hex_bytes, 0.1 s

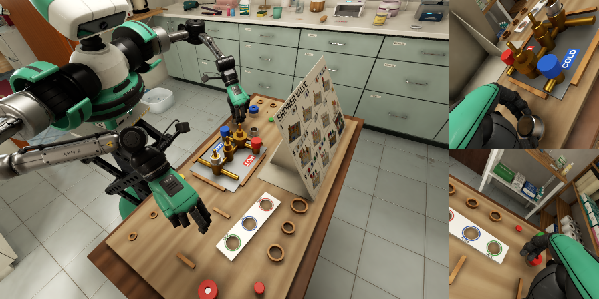R -117 463 266, 0 100 1, 71 0 -70, 69, tips 15 4 124, 24 89 126, 7 88 125, -10 40 66, -21 39 60. L 5 547 763, 0 100 0, -44 0 90, 30, tips 15 -23 124, 23 -68 126, 6 -68 126, -10 -40 62, -21 -40 57. Base. Camera 604, -6 69 72, 100 8 0

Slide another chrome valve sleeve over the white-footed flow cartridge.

80080080080080080047B80080080080080080080080080080080080080080080088473D72B800800800D8E7FA7EB7FC8008008008008008008018017EE7F87FF7EC800800800
